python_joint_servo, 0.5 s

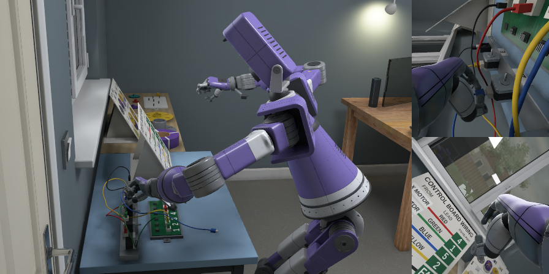R joints 90 115 -70 123 20 3 54, 467 -424 335, 71 -7 -70, 65 44 62, 14, tips 17 27 106, 17 67 108, 7 43 74, -10 40 66. L joints 99 56 -105 106 -24 -28 45, 599 174 85, 80 19 -57, -32 94 -14, 4, tips 17 -33 107, 18 -59 108, 6 -45 62, -10 -43 55. Torso joints 402. Base. Camera 0 1576 843, 20 -92 -32, -97 -22 3
right.servo_j([1.567, 2.012, -1.215, 2.148, 0.352, 0.051, 0.950])
right.gripper.move(0.014)
right.move_thumb(0.017, 0.027, 0.106)
right.move_index(0.017, 0.067, 0.108)
right.move_middle(0.007, 0.043, 0.074)
right.move_ring(-0.010, 0.040, 0.066)
left.servo_j([1.727, 0.976, -1.838, 1.849, -0.421, -0.486, 0.780])
left.gripper.move(0.004)
left.move_thumb(0.017, -0.033, 0.107)
left.move_index(0.018, -0.059, 0.108)
left.move_middle(0.006, -0.045, 0.062)
left.move_ring(-0.010, -0.043, 0.055)
torso.move(0.402)
base.move(0.000, 0.000, 0.000)

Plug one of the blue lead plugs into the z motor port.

right.servo_j([1.563, 2.009, -1.212, 2.146, 0.352, 0.050, 0.951])
right.move_thumb(0.017, 0.026, 0.107)
right.move_index(0.017, 0.068, 0.107)
right.move_ring(-0.010, 0.041, 0.066)
left.servo_j([1.722, 0.962, -1.853, 1.833, -0.447, -0.489, 0.809])
left.gripper.move(0.000)
left.move_thumb(0.020, -0.051, 0.096)
left.move_index(0.023, -0.040, 0.095)
left.move_middle(0.006, -0.045, 0.063)
